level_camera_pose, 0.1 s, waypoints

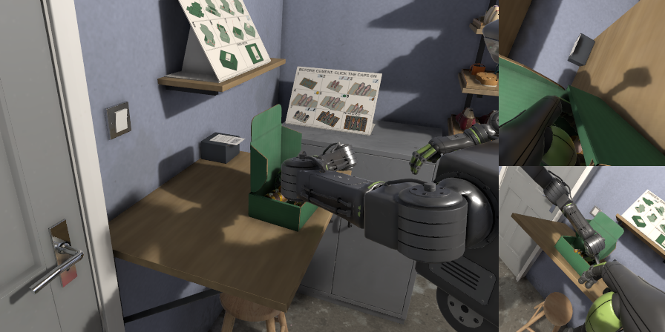R 512 462 994, -34 94 1, -94 -34 7, 72, tips 15 3 124, 24 90 126, 6 90 125, -10 40 66, -22 39 59. L 121 572 1086, -48 87 -10, 64 27 -72, 33, tips 10 -19 124, 24 -68 126, 7 -67 126, -10 -43 56, -22 -42 51. Base. Camera 1515, 1 41 91, 100 -1 0
R628616499466594501406466507072t500500500i500500500m500500500r500500500l500500500 L530643521452587490564527428033t500500500i500500500m500500500r500500500l500500500 B500500500

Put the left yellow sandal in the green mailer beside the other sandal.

R628616499466594501406466508072i500499500m500499500 L530643521452587490564527428053t504508500i500488499m500486499r500501504l501502503
